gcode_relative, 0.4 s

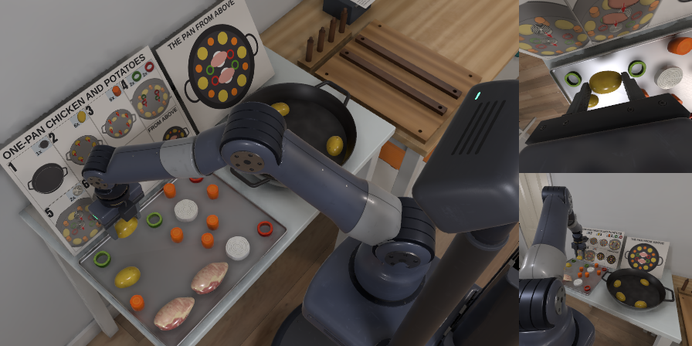R 567 299 931, 0 1 -100, 3 -100 -1, 58. Base. Camera -67 578 2072, 36 -43 -83, -75 -66 1

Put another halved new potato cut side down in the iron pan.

G91 G1 X-0.8 Y-3.9 Z3.9 A0.0 B0.0 C0.3 S55.5
